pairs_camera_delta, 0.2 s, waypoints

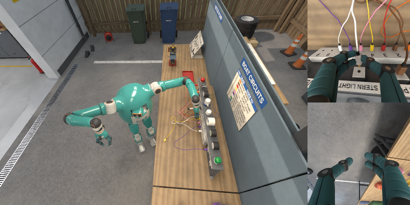R -373 320 1110, 8 78 62, 99 -14 5, 28, tips 0 -23 145, 12 22 147, -12 22 147. L 431 133 1417, 26 69 68, 20 -73 66, 9, tips 0 13 144, 12 -14 146, -12 -12 146. Base. Camera 2197, -7 -62 -78

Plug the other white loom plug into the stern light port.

R: position x=+0 y=+0 z=+0 thumb thumb_x=+0 thumb_y=+1 thumb_z=+0 index index_x=+0 index_y=+0 index_z=+0 middle middle_x=+0 middle_y=+0 middle_z=+0 | L: position x=+11 y=+0 z=-3 rotation rx=+0.0 ry=+0.6 rz=+0.6 grip=-9 thumb thumb_x=+0 thumb_y=-18 thumb_z=-9 index index_x=+0 index_y=+14 index_z=-6 middle middle_x=+0 middle_y=+15 middle_z=-7 | base forward=+0 left=+0 turn_left=+0.0
